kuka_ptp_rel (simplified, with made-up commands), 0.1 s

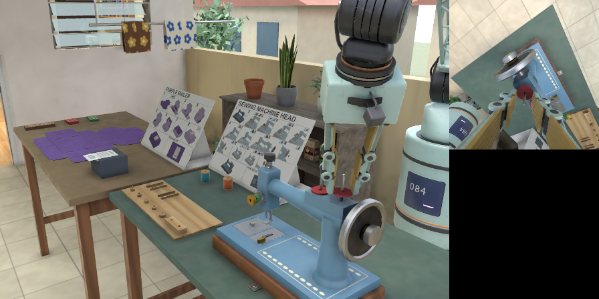R joints -17 37 94 -12 67 154, 729 148 289, -23 -26 -94, 76 -65 0, 34. Torso joints 164. Base. Camera 1348 634 610, -54 -78 -32, -82 57 -1

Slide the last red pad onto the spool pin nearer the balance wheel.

PTP_REL {A1 -0.01, A2 0.23, A3 0.10, A4 -0.03, A5 -0.33, A6 0.09}
GRIP(29.7)
